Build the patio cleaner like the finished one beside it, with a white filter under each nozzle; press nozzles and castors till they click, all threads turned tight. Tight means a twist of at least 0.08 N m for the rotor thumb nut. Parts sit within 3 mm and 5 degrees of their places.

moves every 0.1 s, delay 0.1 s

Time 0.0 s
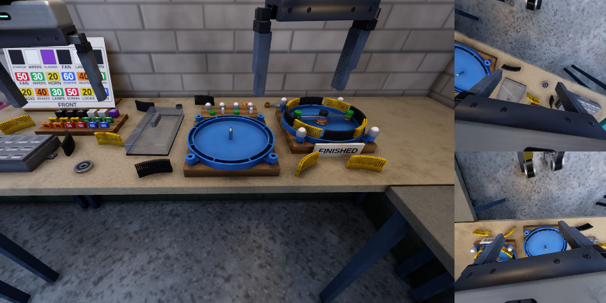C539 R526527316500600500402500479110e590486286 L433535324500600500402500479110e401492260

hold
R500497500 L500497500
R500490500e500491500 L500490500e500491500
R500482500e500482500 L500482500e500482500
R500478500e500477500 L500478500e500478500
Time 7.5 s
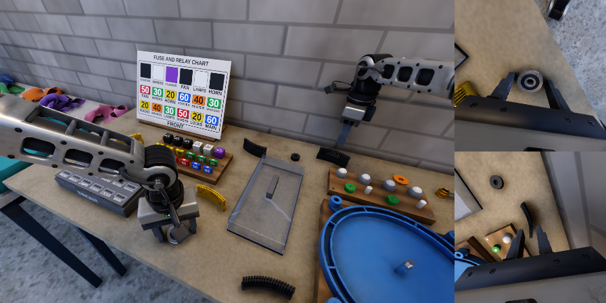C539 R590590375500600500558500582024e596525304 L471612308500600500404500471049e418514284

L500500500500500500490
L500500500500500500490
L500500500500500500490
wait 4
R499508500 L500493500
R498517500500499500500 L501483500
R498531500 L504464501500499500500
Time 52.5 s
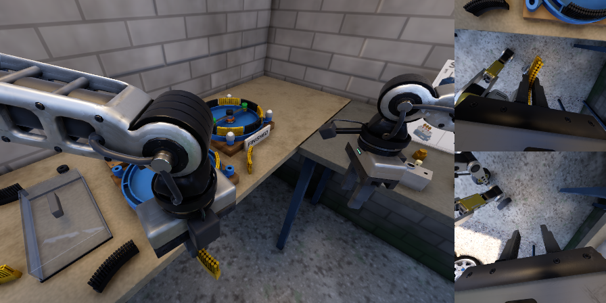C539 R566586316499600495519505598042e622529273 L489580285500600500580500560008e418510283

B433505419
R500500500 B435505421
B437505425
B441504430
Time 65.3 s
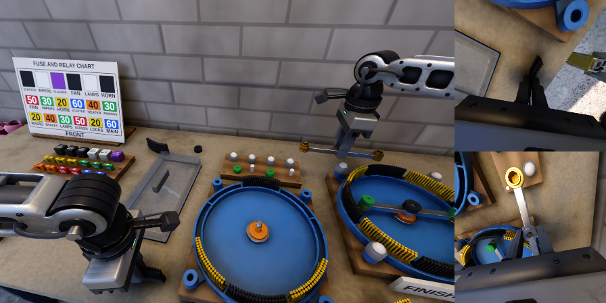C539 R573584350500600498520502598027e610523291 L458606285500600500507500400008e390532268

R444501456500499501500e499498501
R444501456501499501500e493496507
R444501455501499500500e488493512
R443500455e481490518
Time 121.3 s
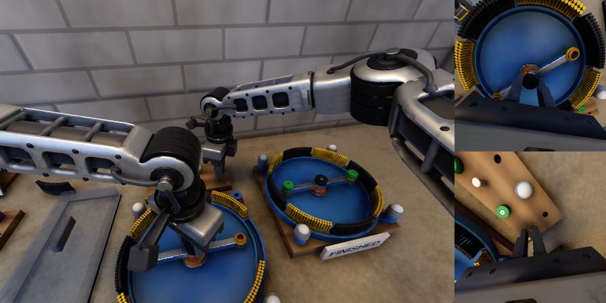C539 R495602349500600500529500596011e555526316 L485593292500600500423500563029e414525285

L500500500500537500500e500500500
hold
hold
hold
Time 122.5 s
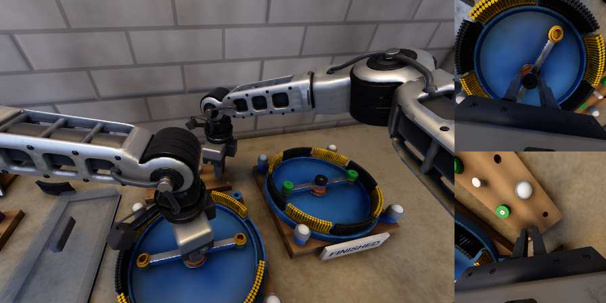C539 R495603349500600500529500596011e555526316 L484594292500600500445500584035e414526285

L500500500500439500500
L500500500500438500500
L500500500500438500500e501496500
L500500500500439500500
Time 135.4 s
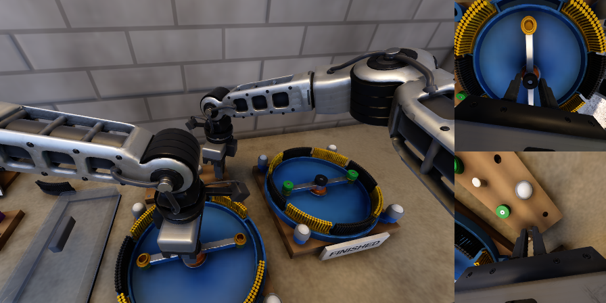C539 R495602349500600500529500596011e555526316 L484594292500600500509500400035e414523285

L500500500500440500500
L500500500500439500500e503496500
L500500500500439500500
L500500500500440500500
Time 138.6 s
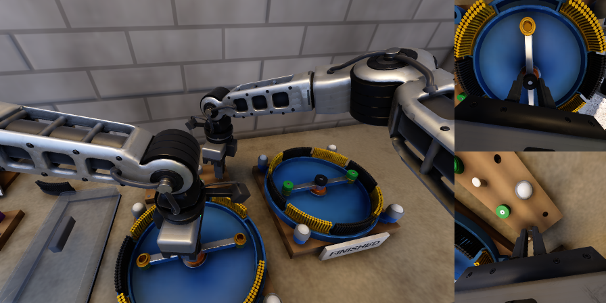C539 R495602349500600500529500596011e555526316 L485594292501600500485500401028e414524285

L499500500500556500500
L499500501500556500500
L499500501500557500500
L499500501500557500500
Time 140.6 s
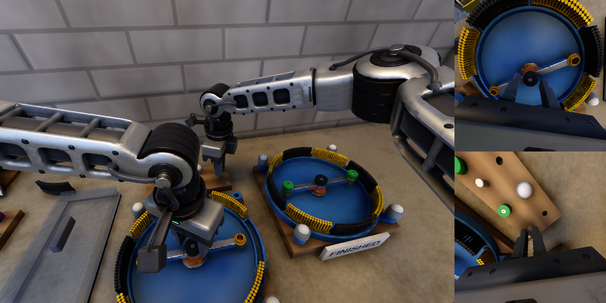C539 R495599349500600500529500596011e556525316 L484591292500600500408500540040e414524285

R505453475 L469484507500486500500
R510463456e526469490 L455492515500477500500
R514479441 L449498525500471500500
R516492434 L451501534500469501500
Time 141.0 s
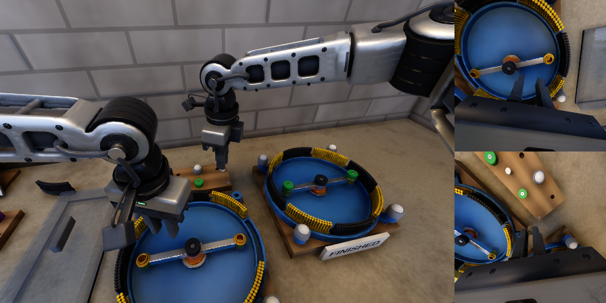C539 R498582335500600501529499596011e563514313 L470586297501600500401501515024e403521277

R516499432 L458501542500469501500
R516501432 L466500548500470501500e497499497
R513501441 L476500544500476500500
R510501456e505491495 L487500532500484500500
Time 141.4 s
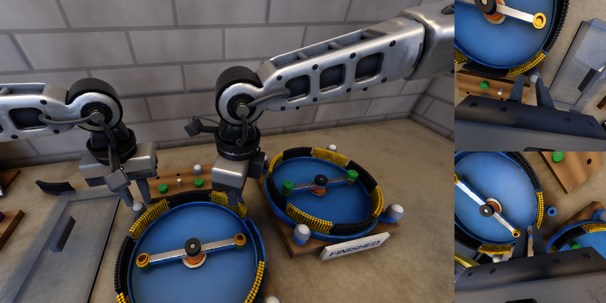C539 R505581307500600501529499596011e574507309 L452586315500600500404500471024e395522271

R506501473 L495500519501492501500
R503501488 L499500508501497501500
hold
hold
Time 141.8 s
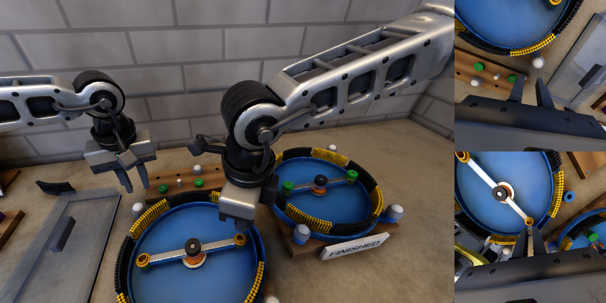C539 R507582298500600501529499596011e575505307 L450586322500600500408500461024e397522273

R499509499499500501500 L504500505
R499517498499500502500 L511500512
R500521498499500502500 L523500527
R500521499 L533501540
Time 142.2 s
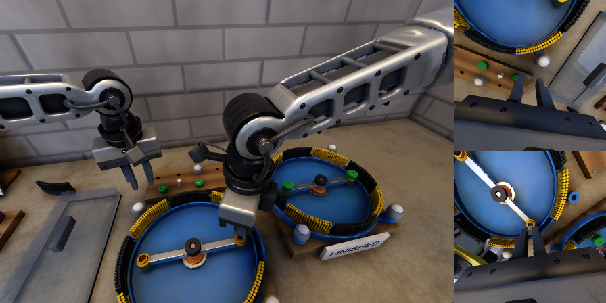C539 R507586297498600500529501596011e575507308 L453586325500600500408500461024e400522275

R500519500500500501500 L534506542
R500517501500500502500 L529511534
R500514500 L517512520
R500513499 L507510509
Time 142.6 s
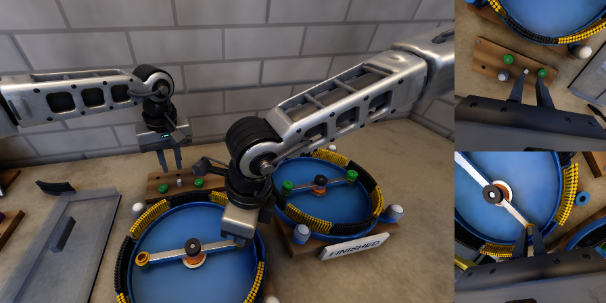C539 R507593297496600500529502596011e575511310 L466589341500600500408499461024e417526287

R500510499499500500500 L501506503
hold
hold
hold
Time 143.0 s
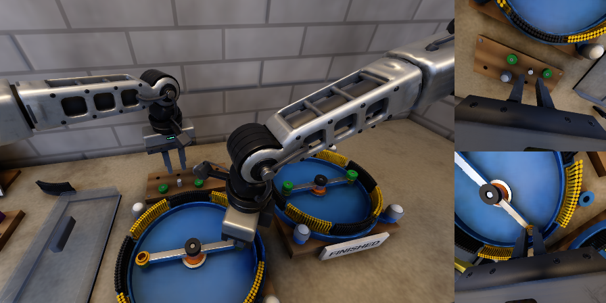C539 R507595297495600499529502596011e575513311 L467591342500600500408500461024e420527288

R500501500500500498500
R500499500501500496500
R500498500
R500498500500500498509
hold
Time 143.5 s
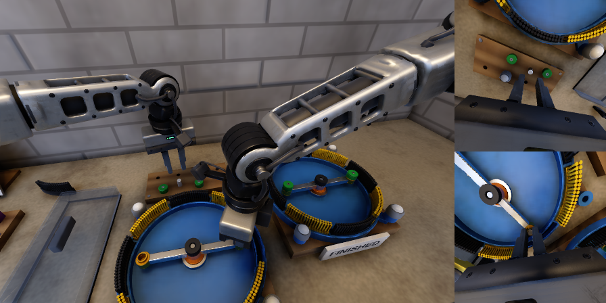C539 R507594297499600500529500596011e573512311 L467591342500600500408500461024e420527288

hold
hold
R500498500 L500502500
R500491501e501493497 L499509500
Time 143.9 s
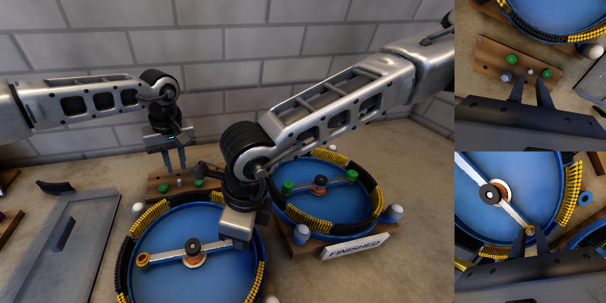C539 R507594297500600500529500596020e572512311 L467591342500600500408500461024e420527288

R501484503500503500518e505489495 L498517501
R506481513500513500500e510489492 L498525501
R511483524500524500500 L500528500
R515490532500531500500 L500520500
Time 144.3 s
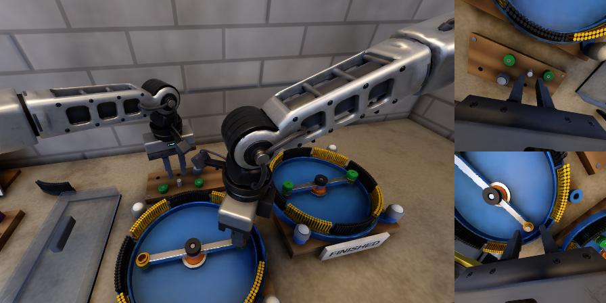C539 R508589299500600500536500593038e575508309 L466597342500600500408500461024e420531288

R516497532500533500500 L500508501500500500485
R511500522500523499500
R505500511500511499500
hold
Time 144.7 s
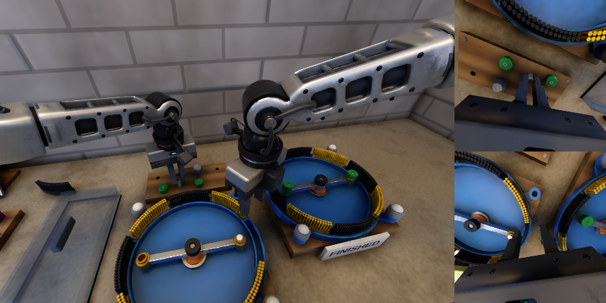C539 R513586311500600500571500570038e582508306 L466602342500600500408500461011e420533288

L500500499500500499497
hold
L500500500500500500500
L500499501
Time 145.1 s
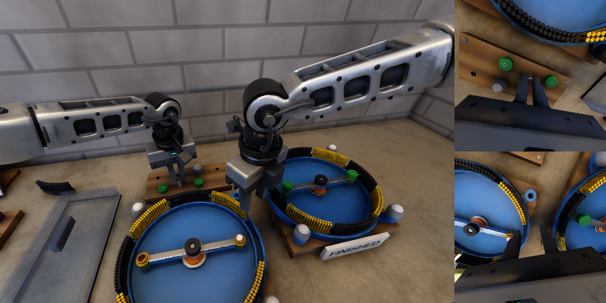C539 R514586312500600500573500568038e582508306 L466602342500600500408500461011e420533288

L500493501
L500483499
L500466496500498500500
L499453490500494500500
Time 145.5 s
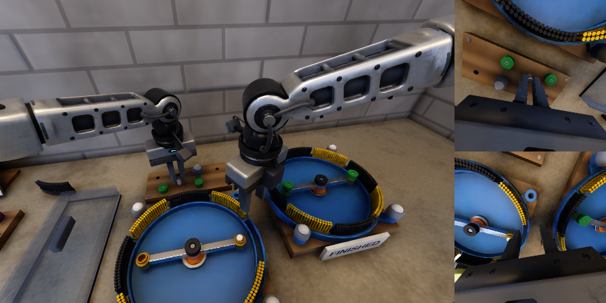C539 R514586312500600500573500568038e582508306 L466599342500600500408500461011e420532288

L498457472500483500500e480470488
L495471453500472500500
L494486439500464500500
L494496432499460500500
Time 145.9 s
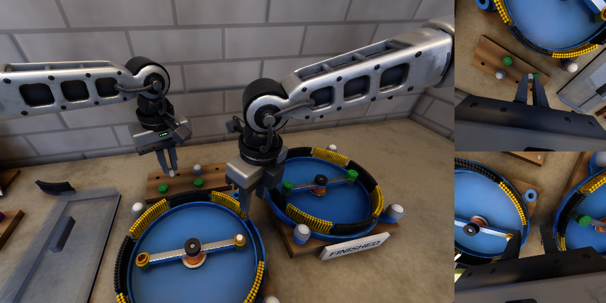C539 R514586312500600500573500568038e582508306 L465582331500600501419500441011e411520283

L493501429499458500500
L493501430499458499500
L495501437499463499500e477490477
L496501448499470500500
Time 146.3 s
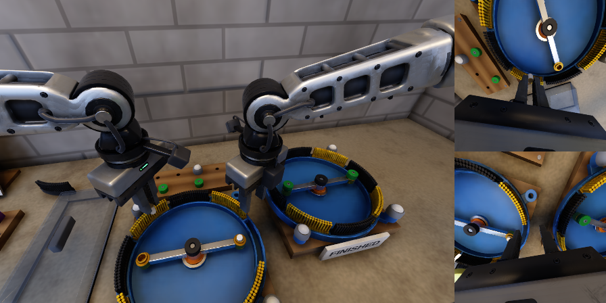C539 R514586312500600500573500568038e582508306 L463581302500600501466501406011e398516272

L498501468499481500500
L499501486499491500500
L500501496
L500501499
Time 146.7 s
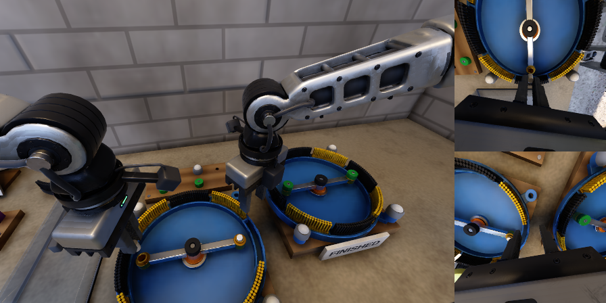C539 R514586312500600500573500568038e582508307 L462581287500600501496501400011e394513267

hold
hold
R495500505 L500508500500500498500
R488500511 L500517501
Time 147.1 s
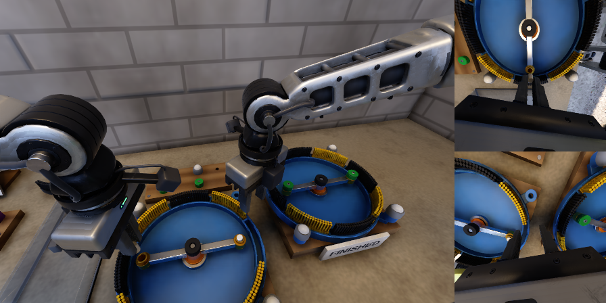C539 R513586312500600500573500568038e582508306 L462582287500600500496500400011e393514267

R474501524 L499521501500500498500
R461501537 L500521501
R452500545 L500519500501500499500
R450501547 L500517500501500499500
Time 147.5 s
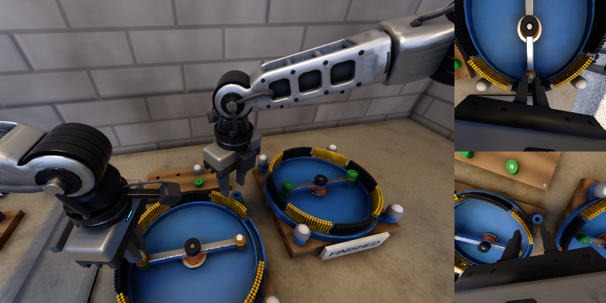C539 R501586324501600500573500568038e571510311 L462590287503600500497500400011e393518268

R453505544 L500514500500500498500
R460510538 L500513500
R474515525
R487516513 L500505499
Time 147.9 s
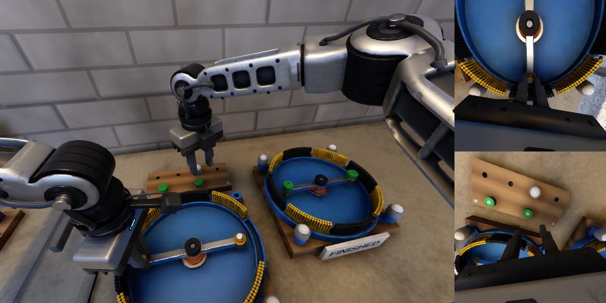C539 R482589341501600499573500568038e549517314 L462595287504600501496501400011e392522268

R496511505
L500504499500500500500
hold
hold
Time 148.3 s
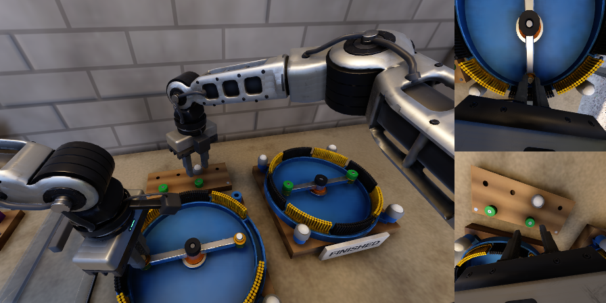C539 R480593343500600500573500568038e544521315 L462595287505600502497502400011e392522268

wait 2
L500501500499500502500
L500499500499500504500
L500498500e507493505
L500498500499500502509
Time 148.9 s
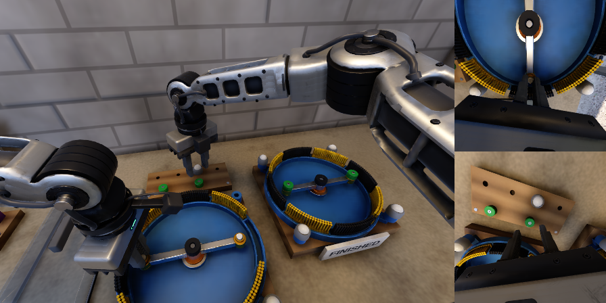C539 R480592343500600500573500568038e544521314 L462594287502600501497501400011e393521269

hold
L500499500500500501500
hold
R500502500 L500498500
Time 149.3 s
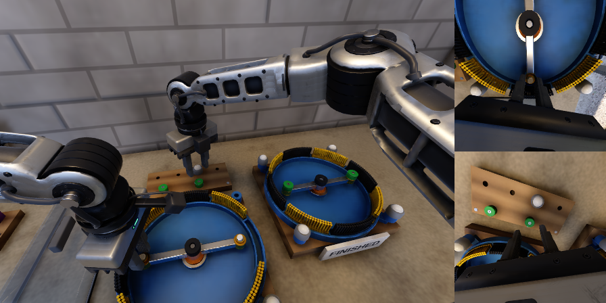C539 R480592343500600500573500568038e544521314 L462594287500600500497500400020e394520270

R499508500 L500492501
R499517500e497505500 L499485503500500500518
R499528500 L494482515500502500500
R499532500 L487483528500504500500
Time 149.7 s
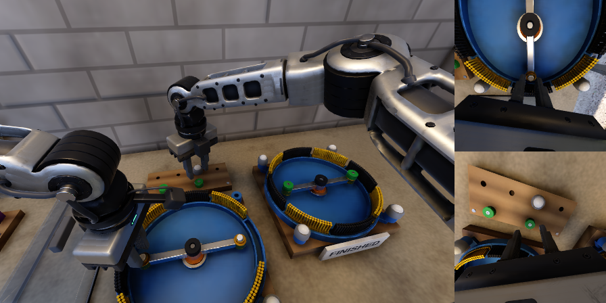C539 R480596343500600500573500568038e544522315 L462591288500600500496500400021e394518269

R500524500 L483490540499505500500
R500510500500500501462 L482497543499505500500
L487500531500504500500
L493500515
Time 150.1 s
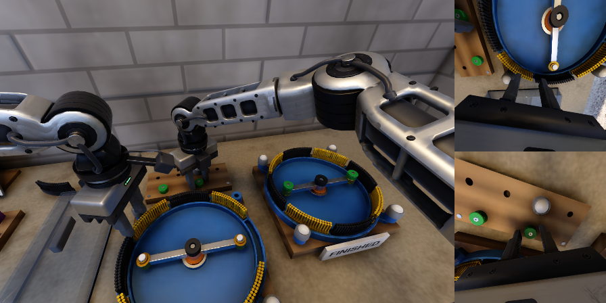C539 R480606343500600500573500568024e542527315 L455586303500600499490499401038e393518268

L498500505
hold
hold
hold
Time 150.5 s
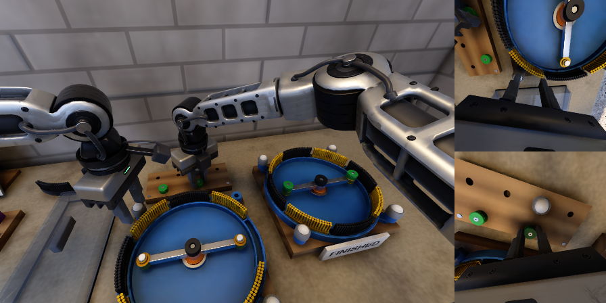C539 R480606343500600500573501568023e542527315 L453586307500600500488500401038e393519268

R500493500
R501483500
R506466497500497500500
R514453493500493500500 L498500501
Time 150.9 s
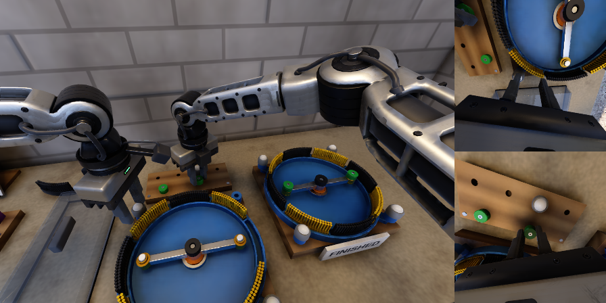C539 R480601342500600500573501569023e543525315 L453586307500600500488500401038e393519268

R529457483500484500500 L491500505
R543471473500475499500 L481500513
R548486464500470499500 L471500527
R546496458499468499500 L467500540e501501501
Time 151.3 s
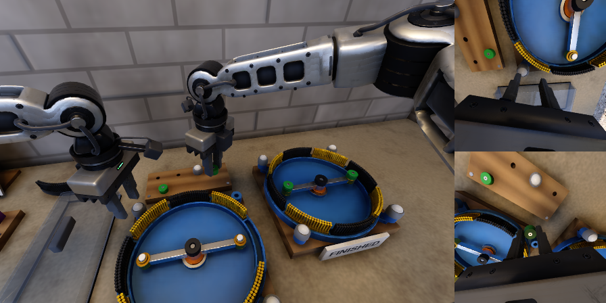C539 R494585334500600501551499586023e558514314 L448586311500600500488500401038e392519267

R541501453499468499500e547493487 L481501546
R537501449499468500500e540495486 L502501546
R530501444499468500500e533497487 L528507541
R523501444499470500500e523498489 L543513534
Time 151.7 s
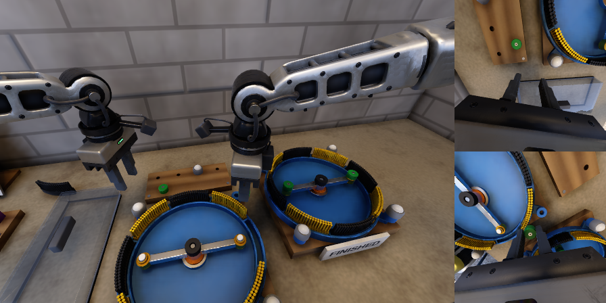C539 R511584314499600501507499600023e579511309 L443587329500600499489500401038e396520272

R514501456499477499500 L539516521
R508501472499485499500 L524513510
R503501486 L510508503
R501500495500498500500
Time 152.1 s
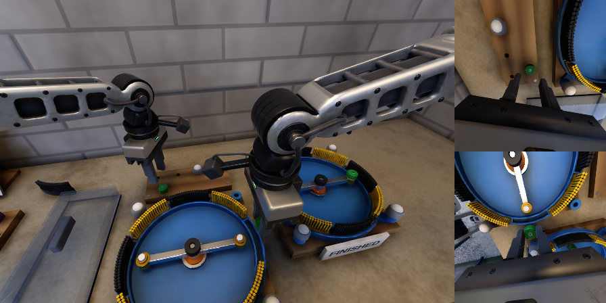C539 R517584298500600500478500598023e586510305 L456592337500600500488500401038e410524283

hold
hold
R491501500499500500500 L500508500
R483501500 L500517500500501500500
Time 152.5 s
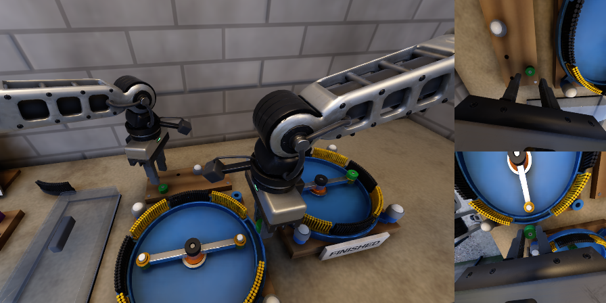C539 R517584298500600500477500597023e586510305 L456593337500600500488500401038e410524283

R477501499 L500528500
R476500499 L500532500
R484501499 L500524500
L500510500
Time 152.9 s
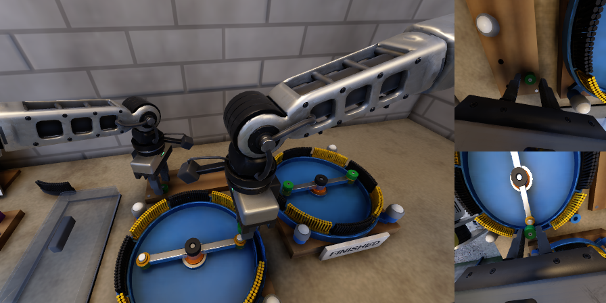C539 R507585297500600500477501597023e576509309 L456604337500600500488500401038e411530284

R500500500 L501502500
hold
hold
L499499500500500500462
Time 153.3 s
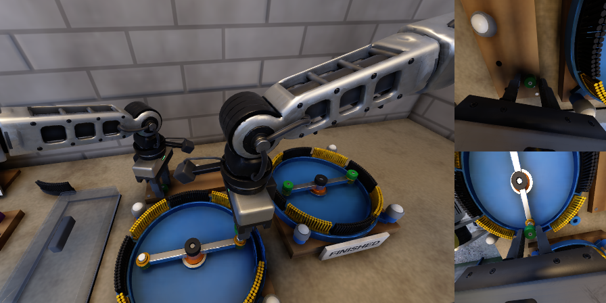C539 R507585297500600499477501597023e575510309 L456606337500600500487500401038e411531284

L500499500
hold
hold
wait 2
R500508500500500501500 L500493500
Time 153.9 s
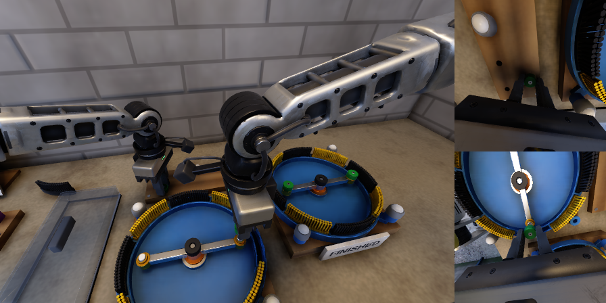C539 R507585297500600499477500597023e575510309 L456605337500600500487500401024e411531284

R501516499499500502500 L499483499
R501520499499500502500 L496466495500499500500
R501520500 L491453487
R500518500500500502500 L479457471500498500500
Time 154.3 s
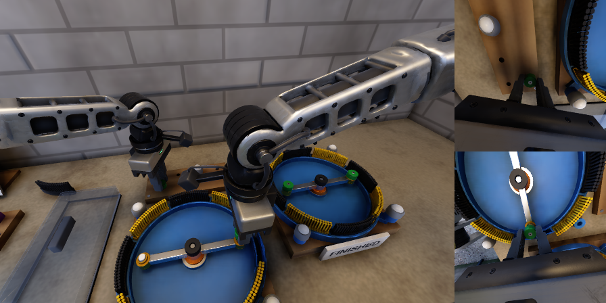C539 R507590297498600498477501597023e576513310 L455598336500600500488500401024e410527283

R500515500500500502500e500505501 L468471456500497500500
R500512499e499503501 L462486447499496500500
R500512499 L460496445499496500500
R500511499499500500500 L463501450499496500500e462499452
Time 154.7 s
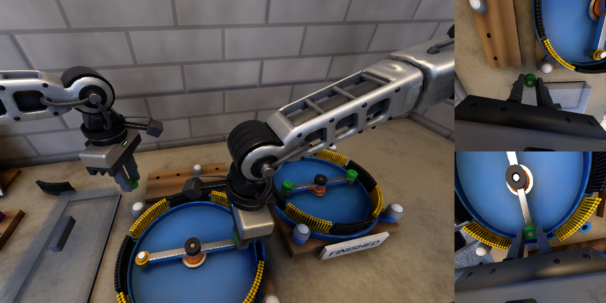C539 R507594297496600499477500597023e576515311 L444584320500600501492501400024e393519269

L470502459499497500500
L482502476499498500500
L492502490
hold
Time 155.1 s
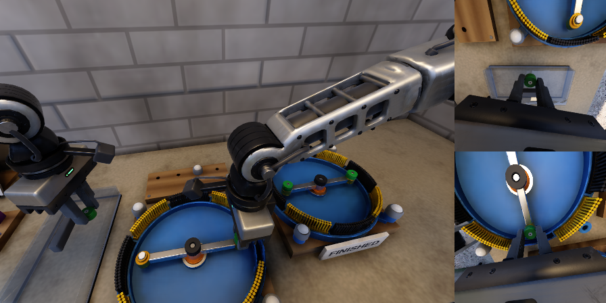C539 R507595297495600499477499597023e576515311 L432584303500600501496501400024e381520252

L499501500499500500500
hold
hold
hold
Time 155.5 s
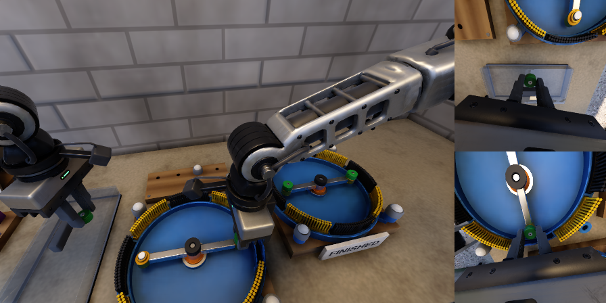C539 R507595297495600499477500597023e576515311 L431585302500600500496500400024e381520252

hold
L500500502
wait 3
R500507499499500499500
R500503499499500497500
